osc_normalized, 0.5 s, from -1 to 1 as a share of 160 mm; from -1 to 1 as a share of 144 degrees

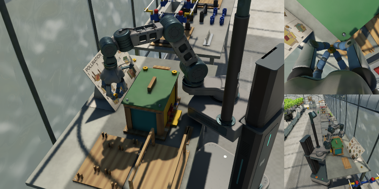R 369 472 211, 0 1 -100, -42 91 0, 21, tips 0 -20 157, 21 0 157, 0 20 157, -20 0 157. Base. Camera -544 1068 1061, 60 -50 -62, -68 -73 -7

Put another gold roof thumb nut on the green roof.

[-0.487, -0.257, 0.301, 0.000, 0.000, 0.371, 0.91, 0.000, 0.000, 0.000, 0.000, 0.000, 0.000, 0.000, 0.000, 0.000, 0.000, 0.000, 0.000, 0.000, 0.000, 0.000]
